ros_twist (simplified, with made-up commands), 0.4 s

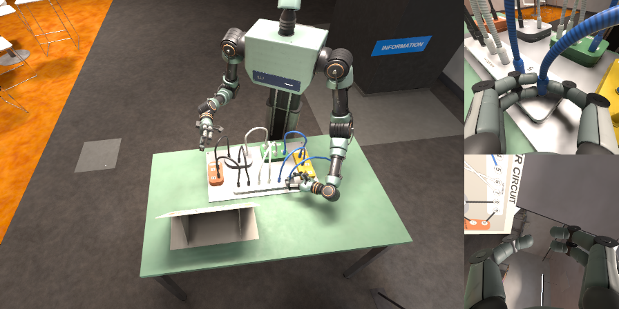R 534 -161 375, 90 44 -1, -17 36 92, 23, tips 0 -20 129, 12 19 131, -12 20 131. L 324 185 56, -25 -89 -38, -96 28 -2, 10, tips 0 15 130, 12 -13 130, -12 -12 131. Base. Camera 1088 278 1188, -54 -30 -78, -44 90 -4

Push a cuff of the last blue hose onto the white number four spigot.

right_twist: {linear: {x: -0.001, y: 0.000, z: 0.000}, angular: {x: 0.00, y: 0.00, z: 0.00}}
right_gripper: {position: 0.023}
right_thumb: {thumb_x: 0.000, thumb_y: 0.000, thumb_z: 0.000}
right_index: {index_x: 0.000, index_y: 0.000, index_z: 0.000}
right_middle: {middle_x: 0.000, middle_y: 0.000, middle_z: 0.000}
left_twist: {linear: {x: -0.002, y: -0.001, z: 0.000}, angular: {x: 0.00, y: 0.00, z: 0.00}}
left_gripper: {position: 0.012}
left_thumb: {thumb_x: 0.000, thumb_y: 0.043, thumb_z: 0.025}
left_index: {index_x: 0.000, index_y: -0.030, index_z: 0.014}
left_middle: {middle_x: 0.000, middle_y: -0.037, middle_z: 0.020}
cmd_vel: {linear: {x: 0.000, y: 0.000}, angular: {z: 0.000}}
